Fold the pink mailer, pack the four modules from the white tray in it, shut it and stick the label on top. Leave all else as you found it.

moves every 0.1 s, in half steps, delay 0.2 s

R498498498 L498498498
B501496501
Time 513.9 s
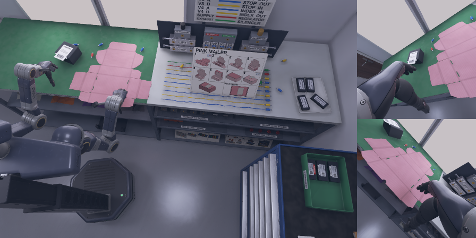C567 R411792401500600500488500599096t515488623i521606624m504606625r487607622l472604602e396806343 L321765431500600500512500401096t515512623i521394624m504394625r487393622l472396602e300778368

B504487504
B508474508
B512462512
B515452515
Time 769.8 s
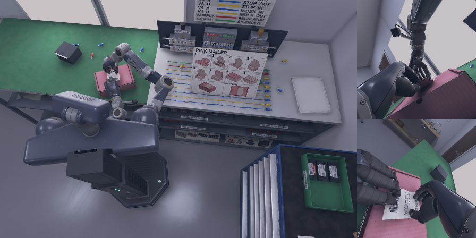C567 R391799460499600501401499512030t515523624i521568625m504568625r488570621l472572609e476774418 L396796442473550582516587453000t516458624i521445625m504445625r488447621l472447609e355824344

R502534500498500498500t501503501 Lt500508500i500494500m500494500r500493500l500491500
Ri499504501m500503502 L502498496t499508499i500496500m500496500l500492500
Rt501504501i499505501 L504498488t499508500i500498501r500496501l500493500
Rm500503502 L506496482t499505499i500499501r500498501
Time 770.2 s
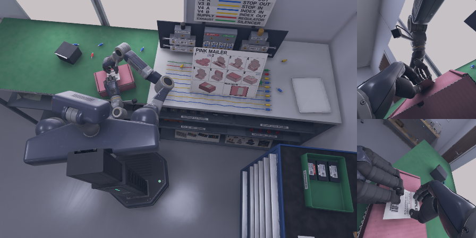C567 R391799460499600501401499512030t515523624i521568625m504568625r488570621l472572609e476774418 L396795442473550582516587453008t516464624i521441624m504440625r488442621l472442609e355824344

Ri500504501m500504502 L508496476
L511494472t498500499
L513492468
Rt499503499 L515492464t498498499
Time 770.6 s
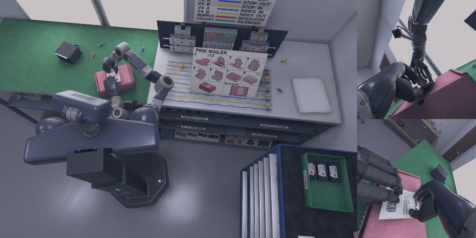C567 R391799460500600500401500511030t516524625i520570626m504568625r488570621l472572609e476774419 L396795441472550582516587453019t517472625i521438625m504438625r488438622l472435609e355824344

Rt498503499 L517492458t498498499
Rt496503499 L515492464t498497499
Rt494503499m499504501 L512492476t498497499
Rm499504501 Lt500498500
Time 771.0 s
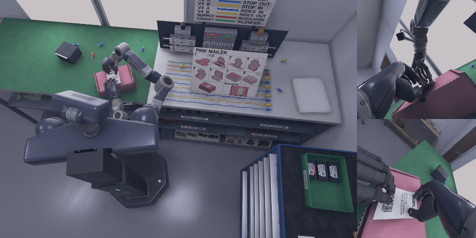C567 R390799459499600500401499511030t519524625i521569626m504569625r488570621l472572609e476774418 L397795436472549582516587453018t515471625i521438625m504438625r488438622l472435609e354824343

Rt494500500
L498502504t501500501
Rt494499500i501502500
Rt493498500 Lt501500500
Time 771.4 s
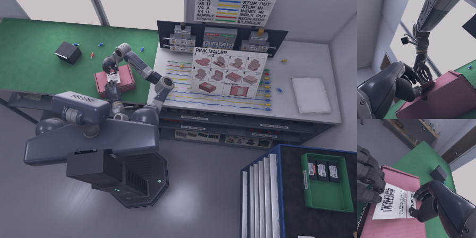C567 R390799459498600500401498512028t518527624i521570626m504570625r488570621l472572609e476775418 L399794432473550583516587453015t514469624i521438625m504438625r488438622l472435609e354824342

Ri501501500
Rt494497501i501502501 L490496498496500500500t501506500i500493500m500493500r500493500l501494500
Rt497503500i500498500m500499500 L474484483490502498500t500509500i500491500m500491500r500491500l501492500
R506524500t498509498i500495499m500497499 L459474467486506496500t500506500i500494500m500494500r500494500l500495500
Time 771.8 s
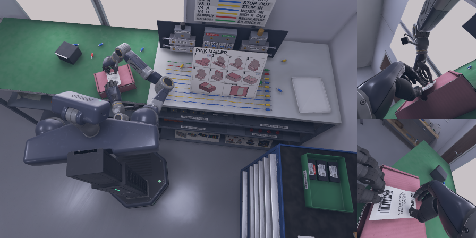C567 R390799460498600500401498512029t517527624i521571625m504570625r488570621l472572609e476775418 L399794432473550582516587453015t515469624i521438625m504438625r488438622l472435609e354824343

R506502492t499513497i500492499m500496499 L451470463486506494500t500511500i500489500m500490500r500490500l500490500
R510486476t499511497i500492499e516492498 L451470463486506494500t500505500i500495500m500495500r500496500l500495500
R519486452t499491502i500501501m500501501e532500489 L455468459484506496500t500512500i500488500m500488500r500488500l500489500
R521496442i500505501 L463470461488504498500t500514500i500487500m500486500r500486500l501489500
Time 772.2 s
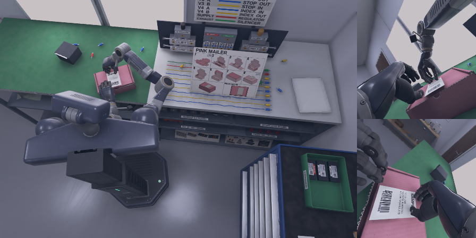C567 R391799459499600500401499512020t516533622i521569625m504568624r488570621l472572609e476775418 L392789426477557578516582445032t515477624i521429625m504429625r488429622l472427609e351824338

R513516462 L482484476494502498500i500488500
R504526486
R500524498 Ll500497499
R500524498
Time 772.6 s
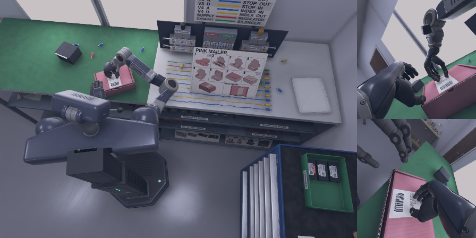C567 R394799450500600500401500512028t515526624i521569625m504569625r488570621l472572609e482777415 L385784419481565574516576437062t515492625i521414626m504414625r487413622l473412610e348824334

Rm501502500 L498502500
R502516498m501502501
R502496494t501499501
R506484480i501501501m500502501
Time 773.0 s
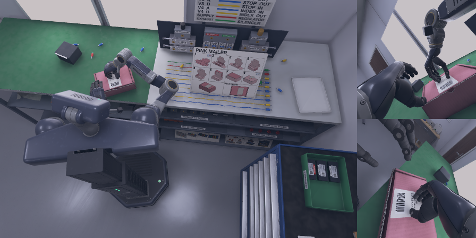C567 R394800450499600501401499512028t515525624i521568625m504568625r488570621l472572609e482778415 L385784419481565574516576437067t515495624i521412625m504412625r487411622l473410609e348824334

R513484456
R519498446m499500500
R513516462i500499500m500499500e522514484
R504526486
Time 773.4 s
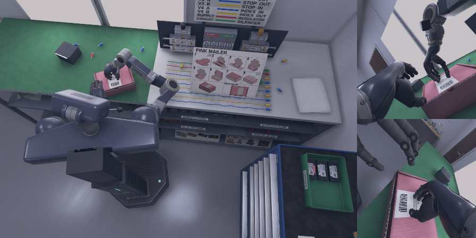C567 R395798446500600500401500512031t515524625i521570626m504570626r488570621l472572609e484778414 L384784420481565574516576437067t515495624i521412625m504412625r487411622l473409609e348824334

R500522498
R500522500t499501499
hold
Rm500501500
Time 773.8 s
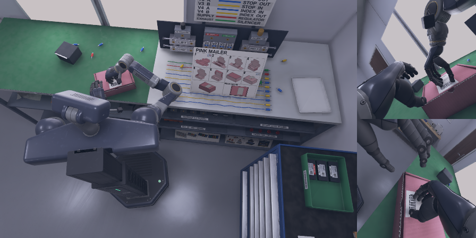C567 R397800441499600501401499512030t515524625i521569626m504569625r488570621l472572609e487780411 L385784419481565574516576437067t515495624i521412625m504412625r487411622l473409609e348824334

R502522500i499502500
Rt499503500
hold
Rt500503500
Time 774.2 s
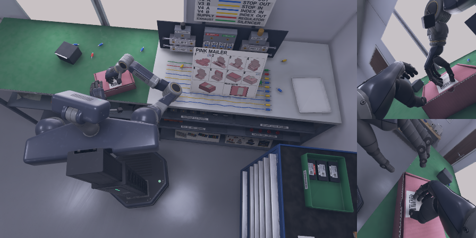C567 R397800441499600500401499512031t515523624i521569625m504569625r488570621l472572609e487780411 L385784419481565574516576437067t515495624i521412625m504412625r487411622l473409609e348824334

Rm500501501
Rt500503500
L498500502
hold
Rt500504500
L500500502
Rm500502501
R500520502m500502502
R504494502 L498500500
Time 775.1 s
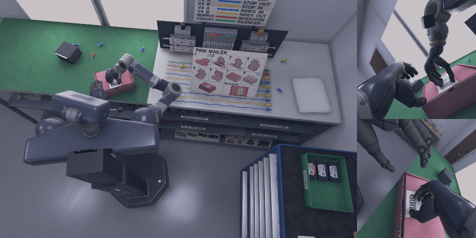C567 R397800441499600500401499512031t515524624i521569625m504569625r488570621l472572609e487780412 L385784420481565574516576437067t515495624i521412625m504412625r487411622l473409609e348824334

R510460506t500501500i500505501m500505502r500503500l500503500
R530442511502506504500t500495500i500506500m500506500r500505500l500505500
R556446515502514510500t500497500i500501500m500500499r500501500l500501500
R574458521504518514500t500489500i500506500m500506499r500508500l500508500e555504467
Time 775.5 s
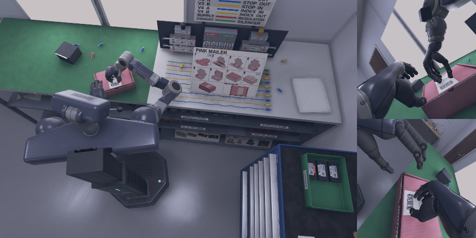C567 R399795442500600500401500512031t515526624i521572626m504573627r488571621l472573609e487778413 L384784420481565574516576437067t515495624i521412625m504412625r487411622l473409609e348824334

R580466524504518514500t500497500i501500500m500500499r500501500l500501500
R583470526504518512500t500489500i500509500m500509500r500509500l500509500
R581470526502518512500t500498500i500501500m500501500r500501500l500503500
R581470526502518514500t500491500i500509500m500509500r500509500l500509500
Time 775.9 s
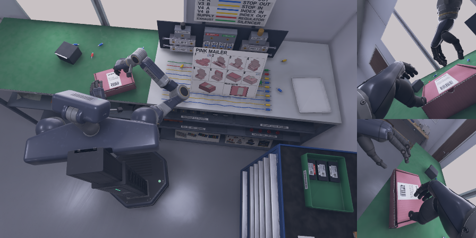C567 R415786447490599504404490525043t515518624i521576626m504576625r488577621l472578609e497779406 L385784420481565574516576437067t515495624i521412625m504412625r487411622l473409609e348824335

R581468526504518514500t500499500i500501500m500501500r500501500l500505500e535508461
R580468524504518512500t500491500i500509500m500509500r500509500l501505500e533502463
R578470524504518512500t500486500i500513500m500513500r500513500l501507498e527502467
R552482517502512508500r500513500l500509497
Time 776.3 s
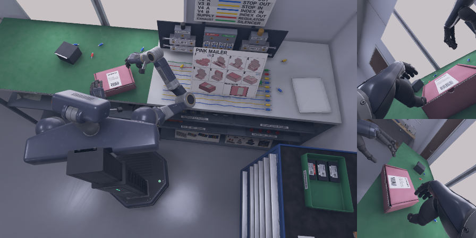C567 R432779453481598508410479537056t515512625i521582626m504583626r488583622l472587609e506782398 L384784420481565574516576437067t515495624i521412625m504412625r487411622l473409609e348824334

R518492506
hold
hold
R498500496
